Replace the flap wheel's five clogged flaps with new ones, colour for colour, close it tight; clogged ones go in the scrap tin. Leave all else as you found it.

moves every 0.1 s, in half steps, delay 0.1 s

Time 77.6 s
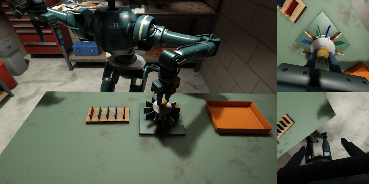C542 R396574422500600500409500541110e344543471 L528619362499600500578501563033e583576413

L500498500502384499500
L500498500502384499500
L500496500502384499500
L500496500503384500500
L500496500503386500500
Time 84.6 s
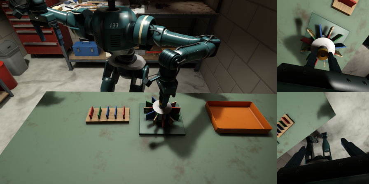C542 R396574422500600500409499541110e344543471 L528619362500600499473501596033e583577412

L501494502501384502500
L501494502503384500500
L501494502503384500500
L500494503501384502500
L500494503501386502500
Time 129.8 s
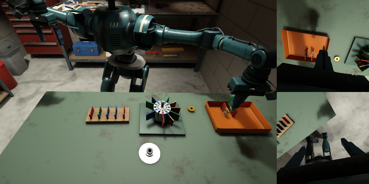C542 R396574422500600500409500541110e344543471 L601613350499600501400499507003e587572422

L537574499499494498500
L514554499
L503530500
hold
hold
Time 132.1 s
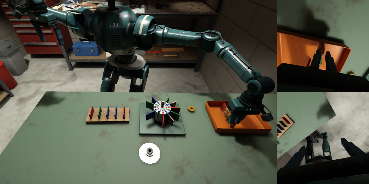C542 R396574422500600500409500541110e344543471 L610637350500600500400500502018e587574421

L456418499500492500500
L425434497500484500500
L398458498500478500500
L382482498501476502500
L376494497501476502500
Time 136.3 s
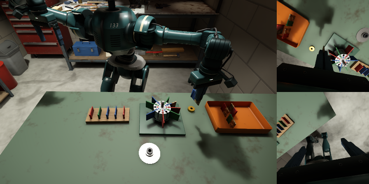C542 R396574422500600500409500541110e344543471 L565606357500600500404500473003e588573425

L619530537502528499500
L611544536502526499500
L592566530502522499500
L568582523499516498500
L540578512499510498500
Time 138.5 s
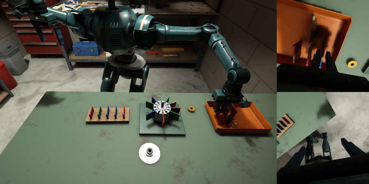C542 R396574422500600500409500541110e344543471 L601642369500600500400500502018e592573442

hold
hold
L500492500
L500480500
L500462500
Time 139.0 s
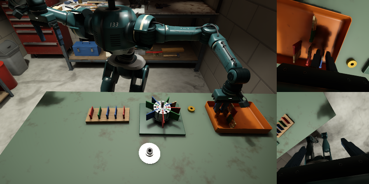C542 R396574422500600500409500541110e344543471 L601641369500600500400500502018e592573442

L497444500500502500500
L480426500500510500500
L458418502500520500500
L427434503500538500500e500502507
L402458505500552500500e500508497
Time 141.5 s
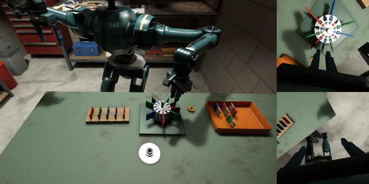C542 R396574422500600500409500541110e344542471 L543621370500600499451500587018e589572429

hold
hold
L500502500
L500518500
L500538500500502500500e501504502
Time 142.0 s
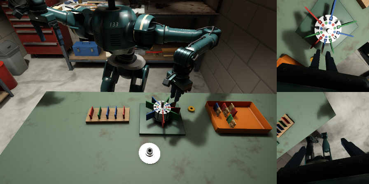C542 R396574422500600500409500541110e344542471 L543621370500600499451500587018e589572429

L500548500e501506502
L502544499500500500482
L500526500
hold
hold
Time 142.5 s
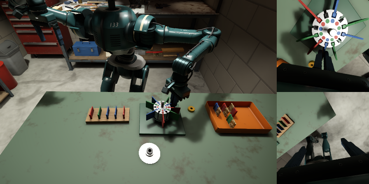C542 R396574422500600500409500541110e344543471 L543631370500600500452500588004e589573429

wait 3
L500498500
L500492500
L500474500
L500452500
L500430500
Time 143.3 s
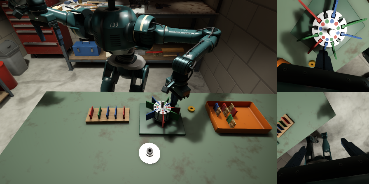C542 R396574422500600500409500541110e344543471 L543629370500600500452500588003e589573429

L504420499
L521424494500490500500
L541434488500478500500
L569452482500464500500
L592472475500452500500e505502516
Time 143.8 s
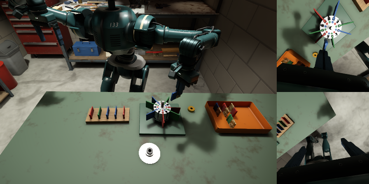C542 R396574422500600500409500541110e344543471 L547610369500600499445500584003e589573429

L608488470502442499500e504504515
L617498468502438499500e503502510
L618508470499438498500e502500506
L615518469499438498500
L609536471500442497500
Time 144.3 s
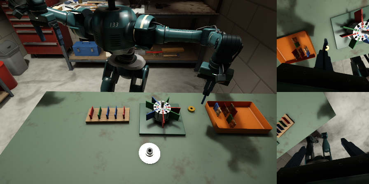C542 R396574422500600500409500541110e344543471 L576606362499600500411499546003e590573433

L599552471500448497500
L580572476500458497500
L556584484499470498500
L531574491499484498500
L513554497499494498500
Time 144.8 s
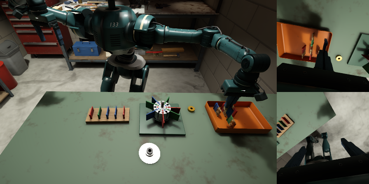C542 R396574422500600500409500541110e344543471 L599622357499600501400499505003e590573430

L503528500
hold
hold
L500512500
L498528501
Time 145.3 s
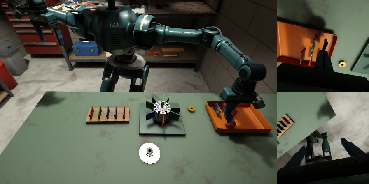C542 R396574422500600500409500541110e344543471 L601629356500600500400500502003e590573430

L498544501
L500552500
L500548500
L500536500500500500515
L500518500
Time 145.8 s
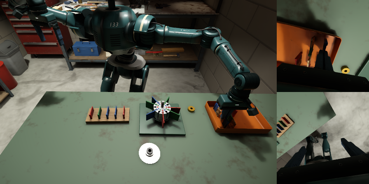C542 R396574422500600500409500541110e344543471 L601639356500600500400500502003e589573429

hold
hold
hold
hold
L500498500
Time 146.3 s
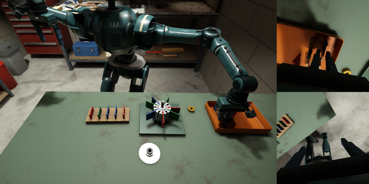C542 R396574422500600500409500541110e344543471 L601642356500600500400500502018e589573429

L500492500
L500480500
L500462500
L498442501e503504510
L490420500500508500500e502506509
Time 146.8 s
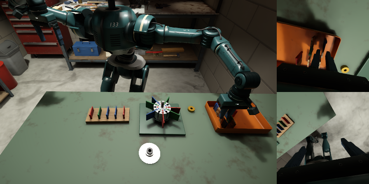C542 R396574422500600500409500541110e344543471 L601636356500600500400500502018e590573430

L477404500500518500500
L451408505500538500500
L423426509500558500500
L400454511500574500500
L389476513501584502500
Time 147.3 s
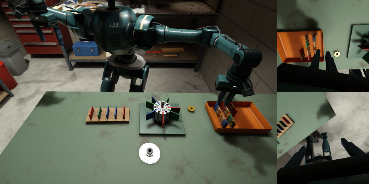C542 R396574422500600500409500541110e344543471 L588614357500600499406500535018e590573431

L386492512503586500500
L386500512503586500500
L384502514501586502500
L386500512500586503500
L386500512501586502500
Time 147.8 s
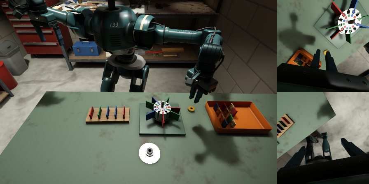C542 R396574422500600500409499541110e344543471 L557612360500600500459500591018e589573427

L386500512501586502500
L386500512501586502500
L386500512501586502500
L386502512500586500500
Re500500500 L387502511500586500500e452502428
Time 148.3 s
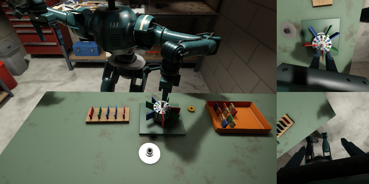C542 R396574422500600500409499541110e344543471 L526612363500600500538500593018e583574413

L387506511501586502500
L387508511500586503500
L389522513501584502500
L391534513501582502500
L407556511501570502500
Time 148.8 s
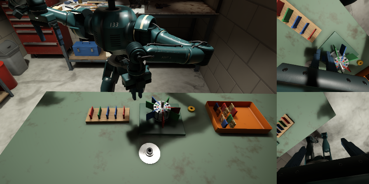C542 R396574422500600500409499541110e344543471 L496616366500600500593499538018e567576392

L425570507498556501500e450520465
L455564504498534501500
L481548502498514501500
L497528500
L500510500501500502500
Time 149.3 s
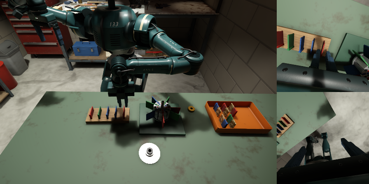C542 R396574422500600500409499541110e344542471 L482631367500600500600500503018e555581384

hold
L500498500500500500500
L501500502
L501510502
L501522504501502502500
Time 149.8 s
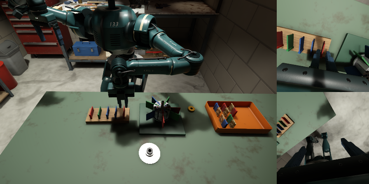C542 R396574422500600500409500541110e344542471 L482631368500600500600500503018e555581384

L501536504
L500546503
L500540500
L500528500500500500482
L500516500
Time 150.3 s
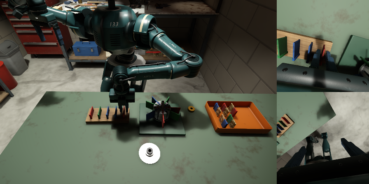C542 R396574422500600500409500541110e344542471 L482641368499600501600501502018e556585385

hold
hold
hold
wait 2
L500496500
L500492500
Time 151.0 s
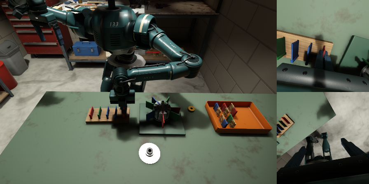C542 R396574422500600500409500541110e344542471 L482642368499600501600501502003e556585385

L500480500
L500466500
L500444500
L502424499
L506408501
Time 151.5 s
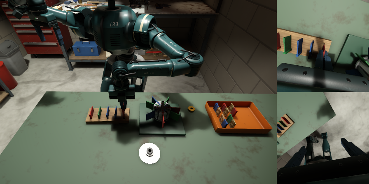C542 R396574422500600500409500541110e344542471 L482632368499600500600501502003e556583384

L515402503
L538406506499500498500
L559416510
L577442514500502500500
L585470518
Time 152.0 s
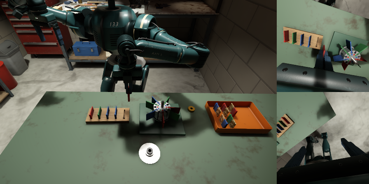C542 R396574422500600500409500541110e344542471 L492608370499600500600501501003e561575387

L587490518502502499500
L587500518502502499500
L596508519500504500500
L600518521
L589534520499502498500e556500596
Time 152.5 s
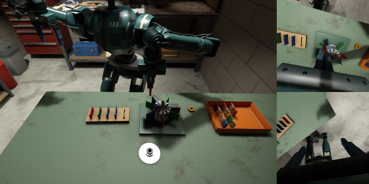C542 R396574422500600500409500541110e344542471 L517607375499600500600501499003e579574406

L568548513e540502578
L538550506e521502547
L512544503e509500521
L500528500
hold
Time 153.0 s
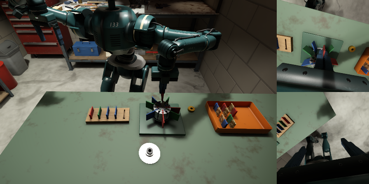C542 R396574422500600500409500541110e344543471 L529619378500600499600500498003e588574424

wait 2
L498502501
L498504501503500500500
L500508500
L500510500
L500512500
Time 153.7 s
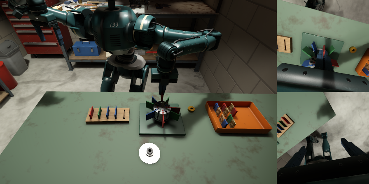C542 R396574422500600500409500541110e344543471 L528620378500600500600500498003e588574423

L500510500
L500506500
hold
hold
L500512500
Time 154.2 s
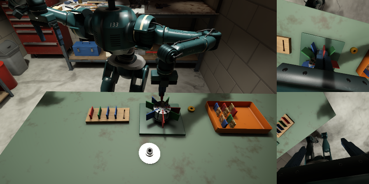C542 R396574422500600500409500541110e344543471 L528622378500600500600500498003e588573424

L500524500
L500532500
L500536500
L500534500
L498528501500500500513
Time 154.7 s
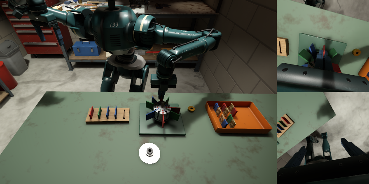C542 R396574422500600500409500541110e344543471 L528628378500600500600500498003e588573424

L500516500
hold
hold
hold
hold
L500494500
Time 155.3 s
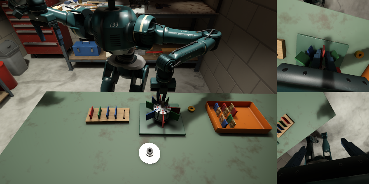C542 R396574422500600500409500541110e344543471 L528632378500600500600500498016e588573424

L500468500
L493444498
L461440495
L424452490
L396472487500498500500
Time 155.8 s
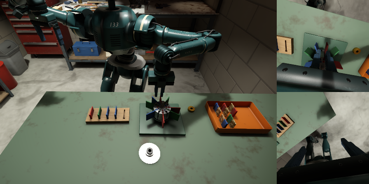C542 R396574422500600500409499541110e344543471 L523621377500600500600500498016e586574420

L383488486
L379498487e414506389
L379500487500498500500
L378500486
L378502486
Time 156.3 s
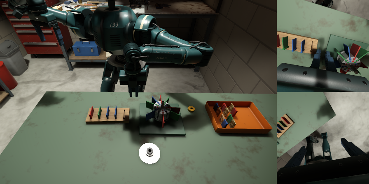C542 R396574422500600500409499541110e344543471 L492619373500600501600500500016e567576392

L378502486498498501500
L379504487
L382510488e388500460
L386518487e397500471
L395530488
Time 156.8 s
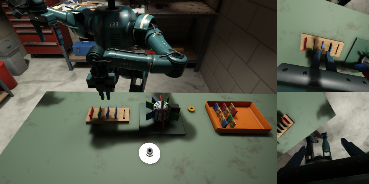C542 R396574422500600500409499541110e344542471 L459620370500600501600500501016e536577375

L407542488498498501500
L440544491
L472540496
L493524498
L499510498
